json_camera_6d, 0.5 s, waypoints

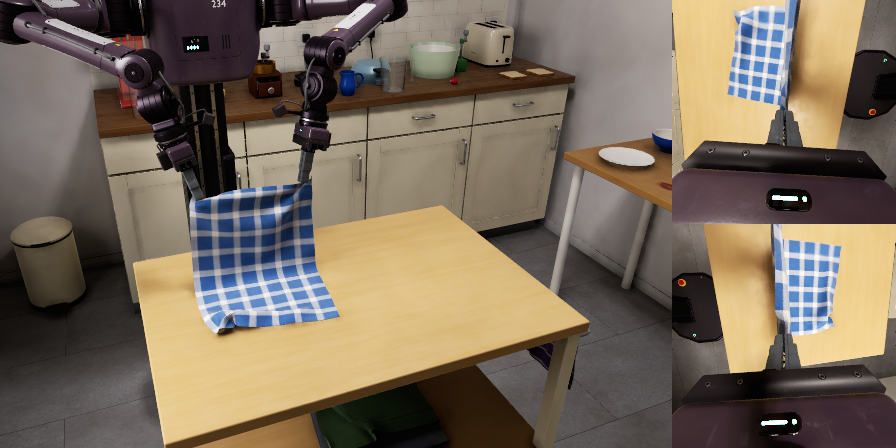R -306 -66 1288, 30 87 39, 37 27 -89, 2. L -76 -109 1370, -18 96 22, -37 -27 89, 2. Base. Camera 1597, 0 -88 -47
{"right": {"position": [-0.306, -0.066, 1.288], "rotation": [0.878, -0.412, 0.246, 0.373, 0.266, -0.889], "gripper": 0.002}, "left": {"position": [-0.076, -0.109, 1.370], "rotation": [-0.911, -0.079, -0.406, -0.372, -0.271, 0.888], "gripper": 0.002}, "base": [0.000, 0.000, 0.000]}

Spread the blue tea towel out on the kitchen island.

{"right": {"position": [-0.335, -0.074, 1.365], "rotation": [0.887, -0.405, 0.221, 0.378, 0.364, -0.851], "gripper": 0.000}, "left": {"position": [-0.105, -0.118, 1.447], "rotation": [-0.902, -0.070, -0.427, -0.377, -0.357, 0.855], "gripper": 0.002}, "base": [0.000, 0.000, 0.000]}
